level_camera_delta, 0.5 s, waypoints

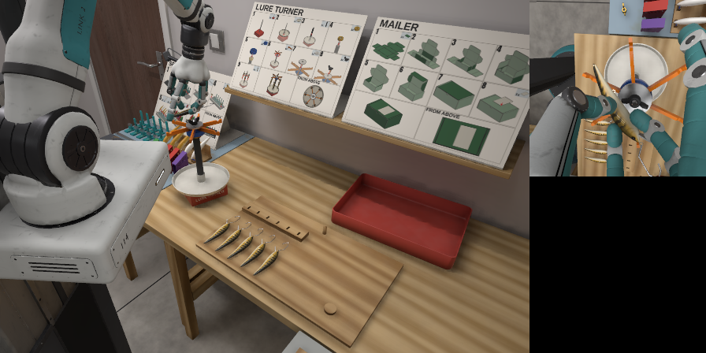R -231 422 998, -22 98 -1, 98 22 0, 23, tips 0 -16 144, 93 -31 143, 15 15 146, -16 15 146, -94 -31 143. Base. Camera 1561, 0 56 83, 100 1 0

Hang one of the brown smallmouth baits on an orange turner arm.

R397547577497552478485t500500500i500500500m495499498r505499498l500500500 B500500500
